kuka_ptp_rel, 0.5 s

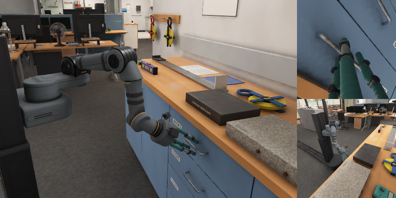R joints -1 76 70 101 101 59 -95, 532 -423 82, 78 -27 -57, -54 19 -82, 44. Torso joints 725. Base. Camera -197 -1030 649, 59 73 -35, 78 -62 0

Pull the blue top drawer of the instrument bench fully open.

PTP_REL {A1 0.08, A2 -0.19, A3 -0.01, A4 -0.11, A5 -0.04, A6 -0.11, A7 0.25}
GRIP(0.1)
